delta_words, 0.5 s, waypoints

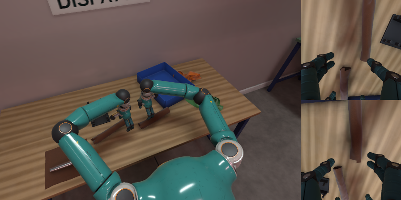R -25 864 724, -6 99 8, 60 10 -80, 80, tips 0 -49 145, 12 48 147, -12 48 147. L -139 860 641, -6 100 8, -60 -10 79, 80, tips 0 49 145, 12 -48 147, -12 -48 146. Base. Camera 977, 1 72 69, 100 -1 0

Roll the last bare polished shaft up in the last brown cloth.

R right 0 open 1i500500500m500501500 L right 0 open 1t500500500i500501500m500500500 B500579502
